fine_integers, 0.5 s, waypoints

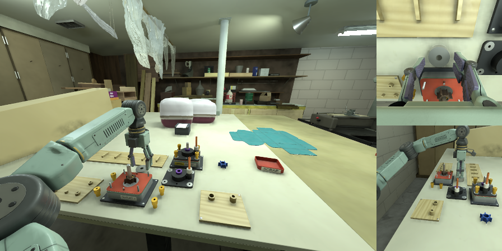R 778 -22 51, 0 0 -100, -50 -86 0, 65. Base. Camera 243 -35 371, 89 -36 -28, -37 -93 0
77783,-2220,5078,30319,-8191,57,6464,0,0,0

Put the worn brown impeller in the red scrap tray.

66563,2671,13750,30321,-8177,50,4863,-1,-8,-4
